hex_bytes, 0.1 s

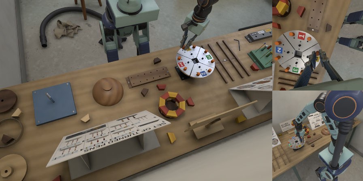R 322 693 640, -1 100 0, -77 -1 64, 15. Base. Camera 1662, 7 89 45, 100 -8 0

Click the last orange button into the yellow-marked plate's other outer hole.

7EC7FF827800800800FFF800800800
